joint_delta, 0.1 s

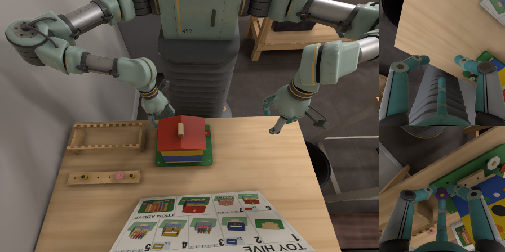R joints 100 40 -112 134 -127 77 -143, 386 -126 67, 13 15 -98, 78 60 20, 25, tips 0 -20 146, 17 10 146, -18 10 147. L joints 103 53 -91 115 -119 117 -1, 436 261 189, 0 1 -100, 92 -40 0, 57, tips 0 37 147, 31 -18 146, -32 -18 147. Torso joints 319. Base. Camera 734 23 705, -46 -6 -89, -7 100 -3

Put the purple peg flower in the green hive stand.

R476470498474485485498486t500503499i497498499m505498498 L500500500500500500500499t500500500i501500500m500500500 B500500500
